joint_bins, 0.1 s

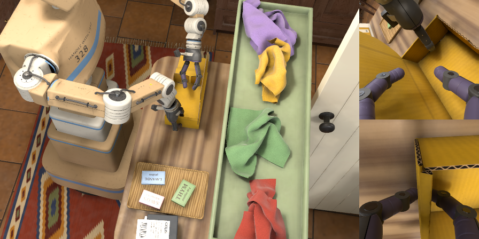R joints 92 5 -112 73 -60 -5 68, 490 -97 28, 24 8 -97, -3 100 7, 2, tips 0 -7 142, 0 12 145. L joints 66 21 -57 73 -64 4 88, 496 22 136, 12 -78 -62, -72 36 -60, 40, tips 0 29 146, 0 -28 146. Torso joints 467. Base. Camera 696 -937 1646, -12 46 -88, 97 26 1

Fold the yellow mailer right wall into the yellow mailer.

128 128 128 128 128 128 128 0 128 128 128 128 128 128 132 122 124 126 132 123 119 81 128 128 128 128 128 128 128 128 128 128
